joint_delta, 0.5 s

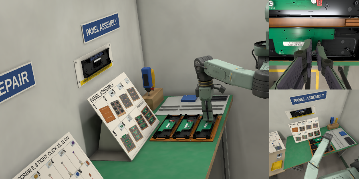R joints -102 93 80 142 81 94 132, 484 151 42, 1 0 -100, 13 -99 0, 8. Torso joints 600. Base. Camera -59 1842 694, 45 -85 -27, -89 -44 -13

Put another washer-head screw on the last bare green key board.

R496498503509514495497497 B500500500
